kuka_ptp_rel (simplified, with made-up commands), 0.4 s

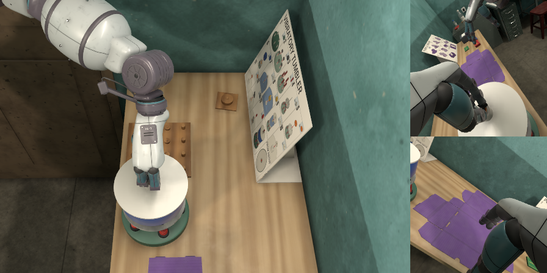R joints 54 42 -37 137 30 -105 55, 563 -149 207, 0 -1 -100, 100 0 0, 119, tips 21 -14 152, 30 130 154, 6 130 154. L joints 114 56 -99 96 122 -59 -59, 697 216 233, 2 0 -100, -2 100 0, 4, tips 24 -47 152, 33 -73 155, 8 -70 153. Torso joints 495. Base. Camera 756 -258 1098, 7 55 -83, 100 -8 3

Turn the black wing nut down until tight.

R: PTP_REL {A1 -0.29, A2 0.07, A3 -0.12, A4 -0.02, A5 -0.14, A6 0.19, A7 0.05}
L: PTP_REL {A1 -1.63, A2 -10.95, A3 1.66, A4 -13.13, A5 4.68, A6 -27.79, A7 -38.67}
L: GRIP(0.0)
SET_torso({t1 1.4})
